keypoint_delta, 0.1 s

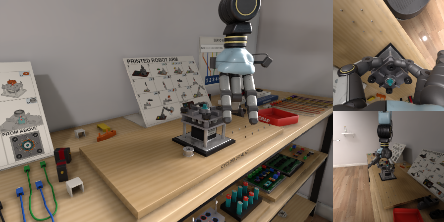R 186 170 578, 0 100 0, -10 0 -99, 26, tips 0 -25 158, 30 124 157, 0 24 160, -30 125 157. Camera 293, 0 29 96, 100 1 0

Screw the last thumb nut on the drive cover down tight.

R479500503501500495502500504t500500500i500500500m500500500r500500500
